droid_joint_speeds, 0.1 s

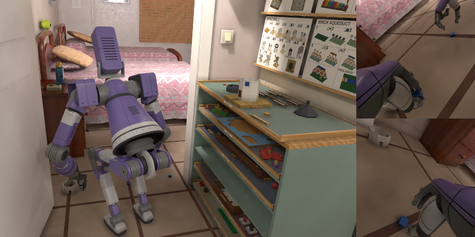R joints 29 20 -23 69 18 -8 -6, 355 -182 71, -1 -1 -100, 93 35 -1, 42, tips 15 18 124, 23 76 125, 7 76 125, -10 40 65. L joints 33 34 -42 80 31 -9 -14, 339 165 104, 0 0 -100, -76 65 0, 11, tips 15 -35 124, 24 -60 125, 6 -60 125, -10 -43 56. Torso joints 19. Base. Camera -1316 686 1235, 74 -58 -35, -60 -80 5

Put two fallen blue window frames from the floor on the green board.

[0.20, -0.04, -0.19, -0.47, 0.08, 0.30, 0.02, 0.62, 0.001, 0.052, -0.006, 0.000, -0.027, -0.006, 0.000, -0.014, -0.005, -0.005, 0.000, -0.016, 0.00, 0.00, 0.00, 0.00, 0.00, 0.00, 0.00, 1.00, 0.000, 0.000, 0.000, 0.000, 0.000, 0.000, 0.000, 0.000, 0.000, 0.000, 0.000, 0.000, 0.000, 0.000, 0.000, 0.00]
